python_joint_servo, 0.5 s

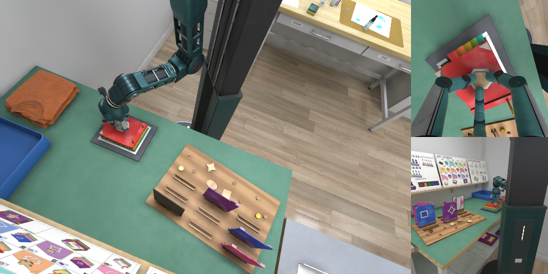R joints -28 -16 120 -22 -70 -144, 326 88 67, -1 1 -100, -99 11 1, 23, tips 0 -16 150, 19 11 151, -19 11 151. Torso joints 836. Base. Camera 215 558 863, -25 -39 -89, -95 26 15
arm.servo_j([-0.487, -0.284, 2.087, -0.386, -1.228, -2.516])
arm.gripper.move(0.023)
arm.move_thumb(0.000, -0.016, 0.150)
arm.move_index(0.019, 0.011, 0.151)
arm.move_middle(-0.019, 0.011, 0.151)
torso.move(0.836)
base.move(0.000, 0.000, 0.000)

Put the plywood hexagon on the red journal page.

arm.servo_j([-0.486, -0.285, 2.088, -0.385, -1.227, -2.516])
arm.gripper.move(0.046)
arm.move_thumb(0.000, -0.032, 0.153)
arm.move_index(0.028, 0.016, 0.153)
arm.move_middle(-0.028, 0.016, 0.153)
